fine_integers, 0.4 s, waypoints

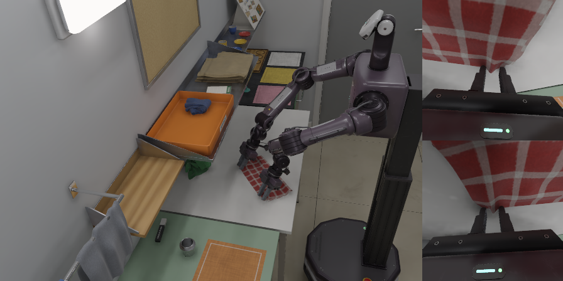R 635 8 17, 42 28 -86, -56 83 0, 22. L 485 206 17, 37 34 -86, -68 73 0, 25. Base. Camera 258 1483 1324, 27 -76 -59, -96 -28 -8
63499,799,1725,-7698,25148,2013,2249,48492,20599,1682,-9676,24534,2573,2460,0,0,0

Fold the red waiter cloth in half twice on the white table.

62971,1421,1516,-7710,25181,2055,1460,49027,20007,1393,-9679,24622,2612,1460,7,-2,0
